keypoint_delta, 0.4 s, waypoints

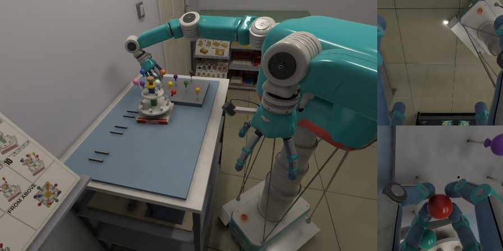R -180 523 1010, 46 89 1, 60 -31 -74, 20, tips 0 -17 123, 16 0 123, 0 17 123, -16 0 123. L 155 349 316, 0 100 0, -51 0 86, 126, tips 0 73 123, 73 0 123, 0 -73 123, -73 0 123. Base. Camera 1473, -3 64 76, 100 4 0

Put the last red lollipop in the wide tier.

R501514501i500500500m500500500r500500500 L500500500t500500500 B500500500
